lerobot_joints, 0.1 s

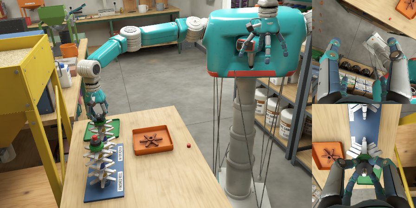R joints 59 79 -70 52 101 -80 103, 460 -653 1063, 0 1 -100, -47 -88 -1, 32, tips 0 -22 122, 22 0 122, 0 24 123, -23 0 123. L joints 111 24 -68 75 -70 101 -13, 418 -17 1305, 0 0 -100, 0 -100 0, 126, tips 0 73 123, 73 0 123, 0 -73 123, -73 0 123. Torso joints 593. Base. Camera 1358 -209 1597, -87 -19 -46, -17 98 -8
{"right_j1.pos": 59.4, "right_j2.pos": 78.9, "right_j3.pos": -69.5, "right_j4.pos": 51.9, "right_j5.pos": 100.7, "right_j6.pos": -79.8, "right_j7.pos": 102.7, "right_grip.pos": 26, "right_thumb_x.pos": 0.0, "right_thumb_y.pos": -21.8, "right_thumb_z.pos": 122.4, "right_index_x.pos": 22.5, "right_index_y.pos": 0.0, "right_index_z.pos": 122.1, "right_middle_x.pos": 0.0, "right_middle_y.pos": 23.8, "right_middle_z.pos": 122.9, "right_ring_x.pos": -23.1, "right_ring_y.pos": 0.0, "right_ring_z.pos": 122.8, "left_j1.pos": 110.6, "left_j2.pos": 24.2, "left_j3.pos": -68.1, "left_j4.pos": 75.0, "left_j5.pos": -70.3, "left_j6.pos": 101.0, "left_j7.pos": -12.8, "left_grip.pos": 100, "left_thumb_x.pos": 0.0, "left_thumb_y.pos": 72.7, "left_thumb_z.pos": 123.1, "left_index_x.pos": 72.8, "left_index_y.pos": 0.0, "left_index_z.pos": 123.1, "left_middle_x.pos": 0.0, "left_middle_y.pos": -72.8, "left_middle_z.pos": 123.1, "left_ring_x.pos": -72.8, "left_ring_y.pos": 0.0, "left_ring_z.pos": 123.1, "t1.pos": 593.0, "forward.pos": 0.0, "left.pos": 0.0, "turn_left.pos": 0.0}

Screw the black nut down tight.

{"right_j1.pos": 59.5, "right_j2.pos": 78.6, "right_j3.pos": -69.1, "right_j4.pos": 51.1, "right_j5.pos": 100.4, "right_j6.pos": -80.0, "right_j7.pos": 130.2, "right_grip.pos": 14, "right_thumb_x.pos": 0.0, "right_thumb_y.pos": -6.5, "right_thumb_z.pos": 114.4, "right_index_x.pos": 0.9, "right_index_y.pos": 0.0, "right_index_z.pos": 111.2, "right_middle_x.pos": 1.0, "right_middle_y.pos": -0.3, "right_middle_z.pos": 110.8, "right_ring_x.pos": 1.8, "right_ring_y.pos": 0.0, "right_ring_z.pos": 109.9, "left_j1.pos": 110.6, "left_j2.pos": 24.1, "left_j3.pos": -68.1, "left_j4.pos": 74.8, "left_j5.pos": -70.4, "left_j6.pos": 101.0, "left_j7.pos": -12.9, "left_grip.pos": 100, "left_thumb_x.pos": 0.0, "left_thumb_y.pos": 72.7, "left_thumb_z.pos": 123.1, "left_index_x.pos": 72.8, "left_index_y.pos": 0.0, "left_index_z.pos": 123.1, "left_middle_x.pos": 0.0, "left_middle_y.pos": -72.8, "left_middle_z.pos": 123.1, "left_ring_x.pos": -72.8, "left_ring_y.pos": 0.0, "left_ring_z.pos": 123.1, "t1.pos": 592.9, "forward.pos": 0.1, "left.pos": 0.0, "turn_left.pos": 0.0}
